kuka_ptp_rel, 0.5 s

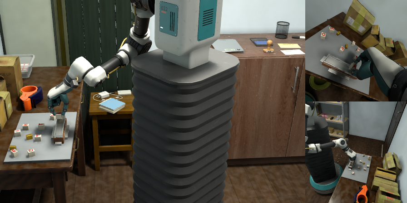R joints -29 29 115 -7 -63 63, 295 -403 853, 1 0 -100, 75 -66 1, 10, tips 16 29 124, 15 63 126, 6 45 63, -10 43 56, -22 42 51. Torso joints 449. Base. Camera 1103 974 1712, -62 -63 -46, -72 70 1

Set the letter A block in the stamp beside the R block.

PTP_REL {A1 -0.15, A2 -0.53, A3 -0.03, A4 -0.32, A5 0.57, A6 -1.16}
GRIP(0.0)
SET_thumb({thumb_x -1.0, thumb_y -2.1, thumb_z 0.0})
SET_index({index_x -1.1, index_y 1.3, index_z 0.9})
SET_middle({middle_x 0.1, middle_y -1.1, middle_z 4.1})
SET_ring({ring_x 0.2, ring_y -1.4, ring_z 3.2})
SET_little({little_x 0.7, little_y -1.1, little_z 3.1})
